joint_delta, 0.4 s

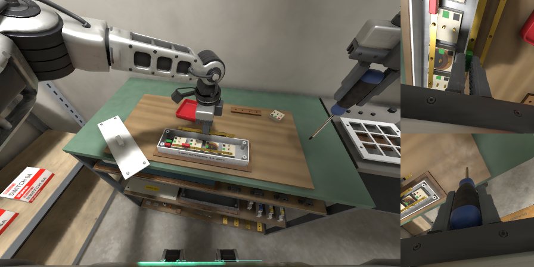R joints 114 70 -90 112 -74 107 -107, 369 -315 266, 0 0 -100, -47 -88 0, 29. L joints 99 6 -112 82 -77 71 152, 446 -20 80, 0 0 -100, 98 -18 0, 8. Torso joints 462. Base. Head 0 50. Camera 116 0 450, 64 0 -77, 0 -100 0

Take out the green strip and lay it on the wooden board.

R500500500500501500501471 L434432497305503506387492 B500500500 E500500
